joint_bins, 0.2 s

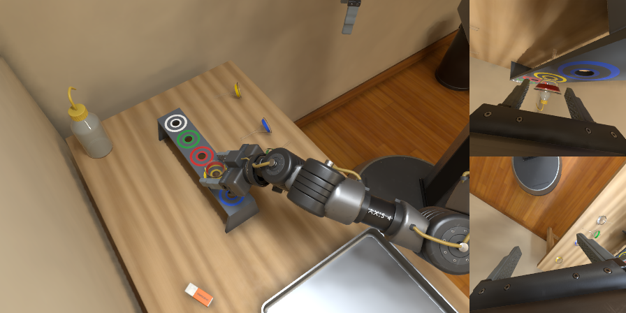R joints 146 -9 -132 99 -29 47 -156, 457 18 293, 0 0 -100, 0 100 0, 110. L joints 48 46 -35 83 -45 -22 68, 729 365 104, 78 -28 -56, 34 94 0, 70. Torso joints 738. Camera 589 790 802, 12 -55 -83, -99 -14 -4

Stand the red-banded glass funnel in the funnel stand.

128 128 128 128 128 128 128 255 128 128 128 127 128 129 127 107 128
